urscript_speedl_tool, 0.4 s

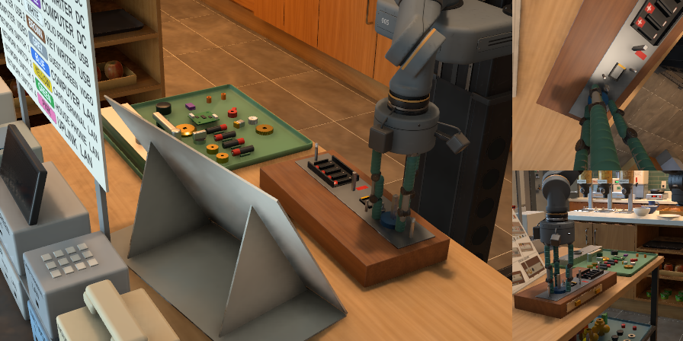R 240 680 1070, -1 100 -1, -22 0 98, 42. Camera 1567, 0 49 87, 100 -1 0

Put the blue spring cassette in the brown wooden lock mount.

speedl(in_tool([0.000, 0.000, 0.000, 0.00, 0.00, 0.00]), a=5)
rq_move(141)
